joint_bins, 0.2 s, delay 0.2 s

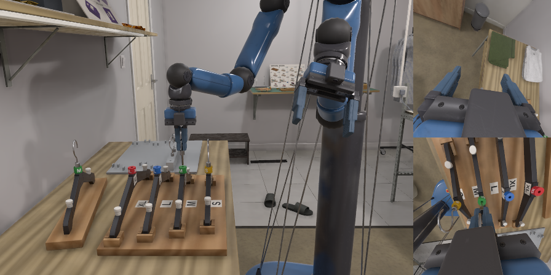R joints -33 33 71 0 -104 -40, 535 82 224, 0 -1 -100, 95 -30 0, 8. L joints 52 0 140 0 -100 25, 335 539 377, 40 50 -77, 91 -31 27, 94. Torso joints 828. Base. Camera 731 1122 528, -25 -93 -25, -96 26 -2

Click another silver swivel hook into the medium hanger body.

128 127 126 128 130 128 0 128 128 128 128 128 128 255 128 128 128 128
